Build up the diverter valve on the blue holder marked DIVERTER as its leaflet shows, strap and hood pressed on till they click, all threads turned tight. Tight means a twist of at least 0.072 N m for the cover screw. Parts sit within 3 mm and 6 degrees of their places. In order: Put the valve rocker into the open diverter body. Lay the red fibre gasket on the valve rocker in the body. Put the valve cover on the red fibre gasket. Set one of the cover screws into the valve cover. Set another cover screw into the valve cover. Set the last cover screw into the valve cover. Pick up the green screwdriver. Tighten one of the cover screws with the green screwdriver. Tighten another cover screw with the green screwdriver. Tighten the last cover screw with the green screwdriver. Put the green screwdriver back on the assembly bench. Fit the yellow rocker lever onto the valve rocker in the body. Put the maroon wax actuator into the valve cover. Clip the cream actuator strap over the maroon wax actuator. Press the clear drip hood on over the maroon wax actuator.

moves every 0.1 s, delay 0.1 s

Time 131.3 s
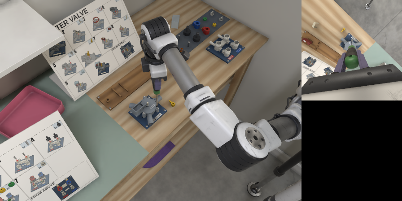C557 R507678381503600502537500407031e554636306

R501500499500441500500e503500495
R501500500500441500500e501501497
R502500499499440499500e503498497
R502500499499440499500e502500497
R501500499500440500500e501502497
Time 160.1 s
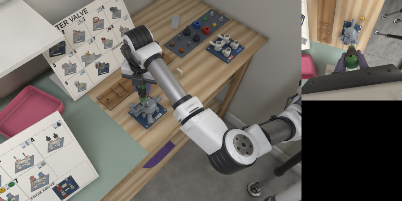C557 R495680375503600503588499453031e549645307

R498505503502560501500
R498505503502561501500e498502502
R498505503502561501500e500501500
R499505503502561501500e498505500
R499505503502561501500
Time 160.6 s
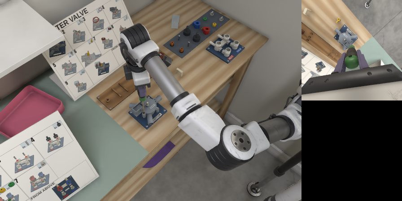C557 R495680375504600500501500400031e548645309

R499504503502557501500
R499499503502537501500
R499495502502511501500
R499494501502479501500
R499496500501454501500
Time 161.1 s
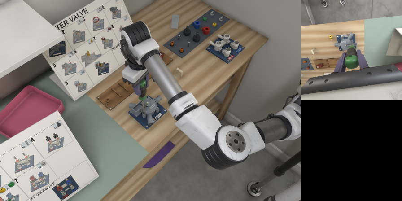C557 R494679376503600499444501417031e547647310

R500499499500443500500
R500500498500441500500
R500500498500440500500e508486496
R500500498500440499500
R501500499500440499500e505492497
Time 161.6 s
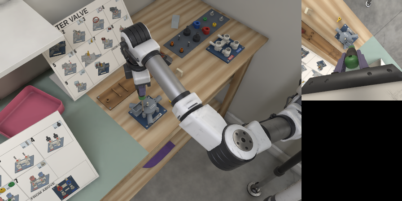C557 R494678375503600502543501410031e550641308

R501500498500440500500
R501500498499440500500
R501499499500440500500
R502499500500440500500e503496498
R502500500500440500500
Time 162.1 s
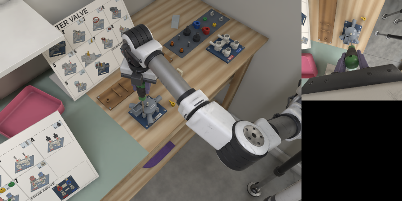C557 R495678375501600504600499495031e553636306

R501500500500440499500e501501498
R501499500500440499500e501498500
R501500501500441500500e499503499
R501500501499441500500e500499501
R501500501499440500500e498502502
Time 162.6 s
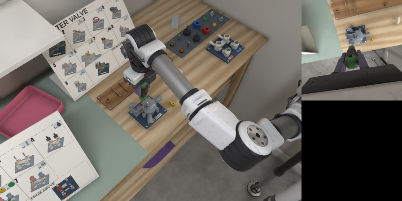C557 R496678375498600503552498586031e554636306

R500500502499440500500e498499504
R500500502500440500500e499497504
R500499501500440500500e499496504
R500499501500440500500e497502503
R499500501500444499500
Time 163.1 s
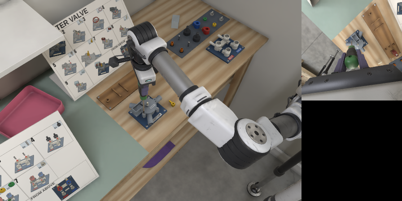C557 R496678376498600500448499586031e553636308

R499501500500464499500
R500499500499486500500
R500499500
R500500500500500500500
hold
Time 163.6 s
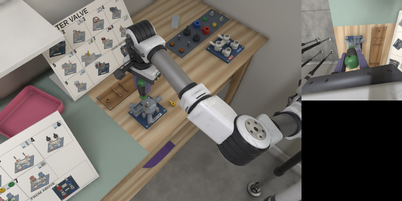C557 R495678376499600498417500556031e553634309

R500502500
R500505501
R500507501
R500506501500504500500
R500505501501524500500
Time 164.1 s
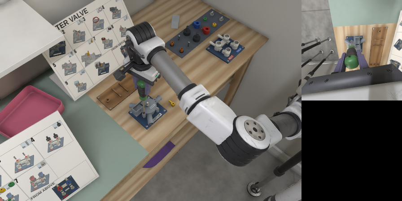C557 R496680376499600498418501557031e553635309

R501505501501546500500
R500505500502558500500
R500505500502560499500
R500505500502560499500
R500505500501561500500
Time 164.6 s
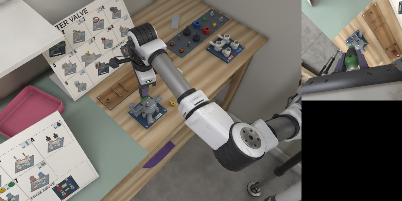C557 R496680376498600500489500599031e551641306

R499505500501561500500e494520497
R498505500502561500500e497513497
R498505500502561500500e500505497
R498505500502560500500
R498505500501560500500e500503498
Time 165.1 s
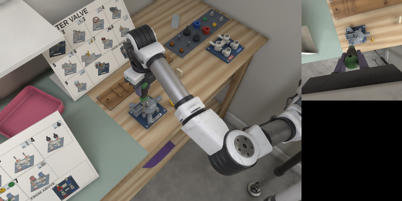C557 R496680375500600502583499556031e549646306

R498505500501561500500e500502499
R498505501502561500500e499504500
R497505501502561500500e500500501
R497505502502561500500e499502501
R498505502502560501500e498503501
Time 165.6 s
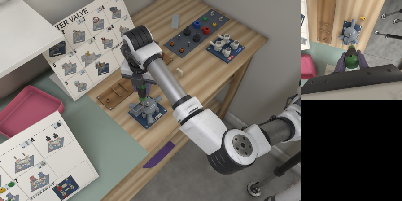C557 R495680375503600503588498453031e549645307

R498505502502560501500e499500501
R498505502502561501500e498503501
R498505503502561501500e498503501
R498505503502561501500e499501501
R499505503502561501500e499503500
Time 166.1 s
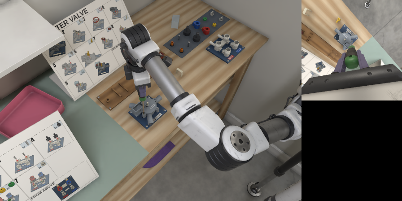C557 R495680375504600500500500400031e548645309

R499504503502557501500e498508499
R499500503502536501500e499507498
R499496502502511501500
R499495501502479501500
R499496500502455501500
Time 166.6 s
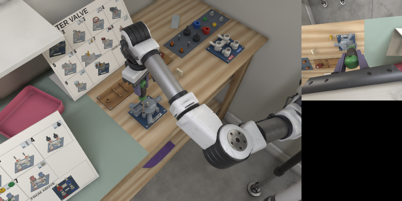C557 R495679376504600498444501417031e547645310

R499499498501443500500
R499500498500440500500e507486497
R500500498499440500500
R501500498499440499500e505492497
R501500499500440499500
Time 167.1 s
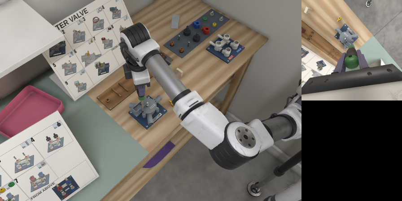C557 R494679376503600502542500409031e551640308

R501500499500440500500
R502499499500440500500
R502499499500440500500e504496496
R501500499500440500500
R501501500500441500500e500503498
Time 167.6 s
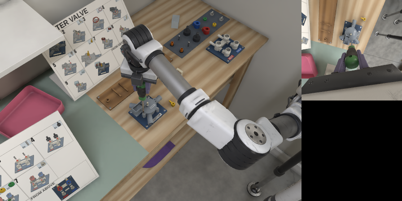C557 R495679375501600504600499495031e554636306

R501499500499440500500e501501499
R502500501500440499500e498504500
R501499501500440499500
R501500501500440500500e499500501
R501499501499440500500
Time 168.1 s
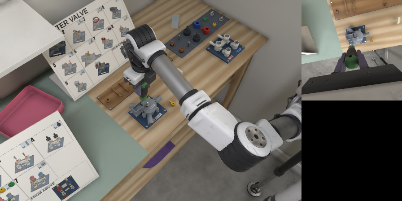C557 R495679375499600503551498586031e554636306

R500500501499440500500e499498503
R500499501499440500500e496503503
R500500501500440500500e496504503
R499500501500440500500
R499500501499444500500e497500505
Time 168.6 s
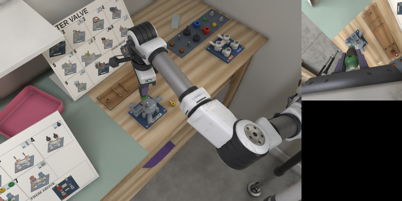C557 R496679376498600500448499585031e553635308

R500499502500465500500
R500501501500486499500
hold
hold
R500501500
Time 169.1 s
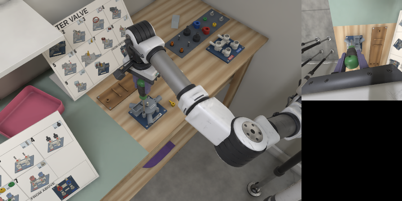C557 R496679376500600499417501556031e552636309

R500503500
R500505500
R500506500500504500500
R500507499500524500500
R500507499501546500500
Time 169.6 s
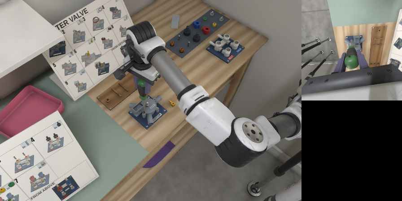C557 R496679376499600499425500567031e552637308

R499507499501558500500
R499507500501560500500
R499507500501561501500
R499507500501561501500
R498507500501561501500
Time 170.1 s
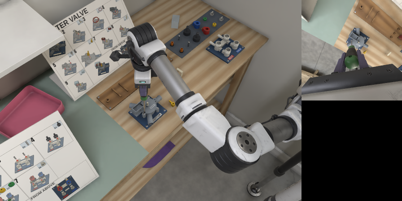C557 R496679376499600501521499598031e550644306

R498507500501561501500e500507496
R497507500502561501500e500507496
R497507500502560501500e501504496
R497507501502561501500e500503498
R497507501502561501500e499506498
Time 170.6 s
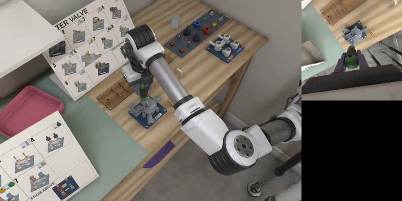C557 R496679375501600502596499527031e549645306

R497507501502561501500e500501499
R496507502502561500500e500502500
R497507502502561500500e498507500
R497507503502560500500e500501500
R498507503503560500500e499502500
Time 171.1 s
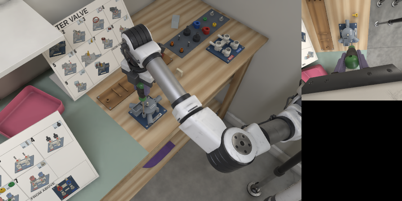C557 R495679375503600501569498428031e549645308

R498507503503561500500e499501501
R499507504502561500500e500501500
R499507504502561500500e498506500
R500507504502561500500e496511500
R499506503503557499500
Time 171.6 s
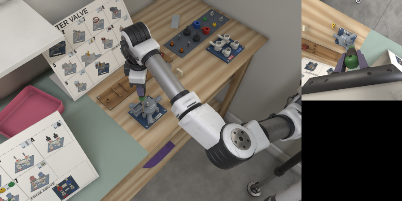C557 R495679376503600498469499405031e548645310

R500502502502537500500
R500498502502511500500
R500497501501479500500
R500497499501455500500
R499499498500443500500
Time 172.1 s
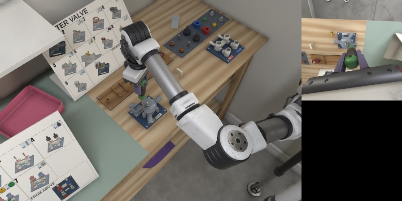C557 R494679376503600500469501405031e548645309

R500500498500441499500
R500500498500440499500
R500499498500440500500
R501499499499440500500
R501500499499440500500
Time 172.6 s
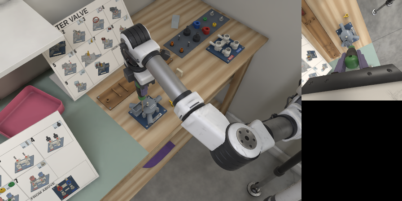C557 R494678375503600503569500428031e551639308

R501500499500440500500
R501500499500440500500e506492497
R502499499500440499500e502500497
R502500500500440499500e501501497
R501500500500440500500e500501498
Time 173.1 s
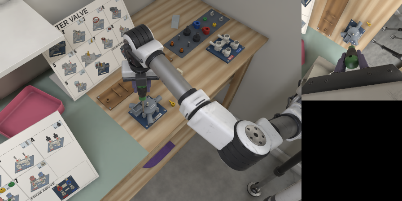C557 R495679375501600504596498527031e553636306

R501500500499441500500
R501500501499441500500e500501500
R501499501499440500500
R501500502500440500500e498504501
R500499501500440500500
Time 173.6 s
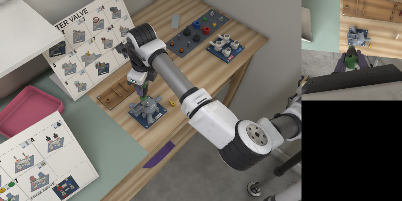C557 R496678375498600501521499598031e554636306

R500500501500440500500e499498503
R500500501499440500500e497500504
R500500502499440500500e496503504
R499500501500444499500
R499500500500464500500
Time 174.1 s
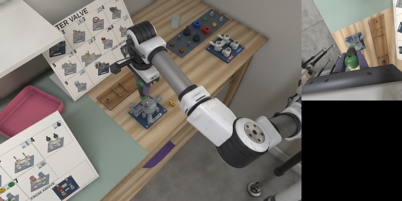C557 R495679376499600499425500566031e553635308

R500499500500486500500
hold
hold
R500503500500500500500
R500506500
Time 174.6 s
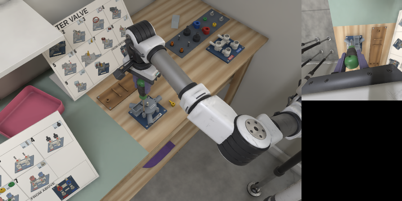C557 R495679376499600499417500556031e553634309

R500508500
R500508500500504500500
R500509500500524500500
R500509500500546500500
R500509500500558500500
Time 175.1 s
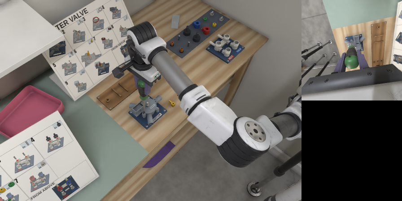C557 R496679376498600499440500580031e552637308

R499509499501560500500
R499509499501560500500
R498509500501561500500
R498509500501561500500
R497509500501561500500
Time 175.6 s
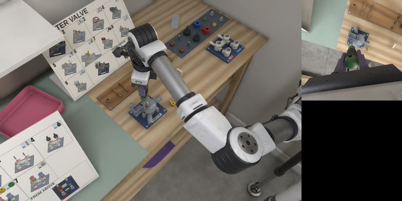C557 R496679375499600501542499591031e550644306

R497509500502561501500e499509496
R497509500502561501500e500507496
R498506499501561500500e500503498
R498506500501561501500e500501499
R498506501501561501500e498504501
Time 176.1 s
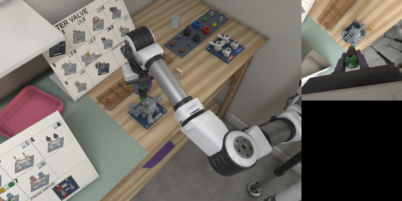C557 R495680375501600504600498506031e549646306

R497506501501559501500e498504501
R497506501501545501500e500497501
R499501500500500500500e500500500
hold
hold
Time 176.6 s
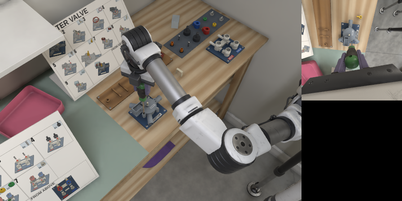C557 R495680375503600503594498465031e549646307

hold
hold
R500498500
R500487500
R501474502
R509463507499501500500
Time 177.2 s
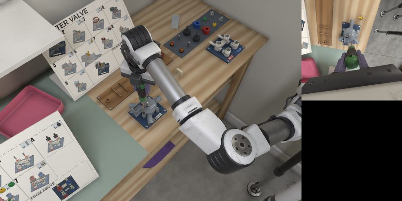C557 R495677375503600503594498465031e549644308

R520463515497503501500
R533482523492509504500
R542505530487515507500
R546521532485517508500
R546525533487516507500
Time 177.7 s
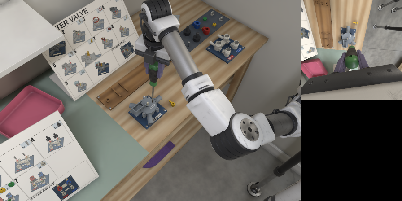C557 R510669386495599489587499451031e550635315

R546526533489515507500
R545526533490514508500
R544526533490514509500
R544526533490514509500
R545525534491514510500
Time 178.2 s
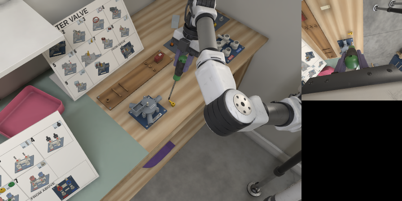C557 R533683403475593473572499430031e546630332

R544525534492514510500
R541526532493514510500
R536526528494512509500
R523524518496508506500
R510521508
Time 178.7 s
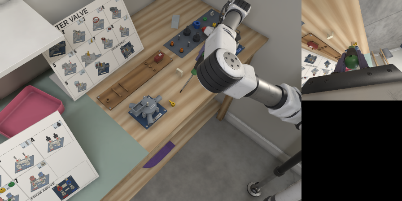C557 R554696420452582469554500416031e545628359

R502513501
hold
R500500500
hold
R501501501500500500507
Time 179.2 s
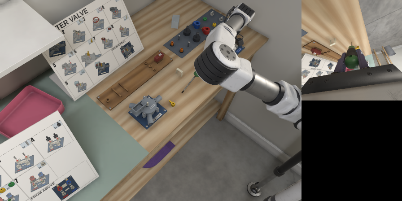C557 R555701421451582469553500415031e545630361

R507508504
R513515508
R518523511
R519527512
R518529511
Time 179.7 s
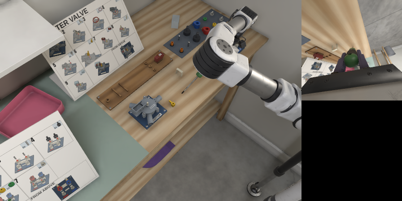C557 R562709425450581469553500415031e544634371

R516530510
R514532508
R512532507
R509528505
R506521503
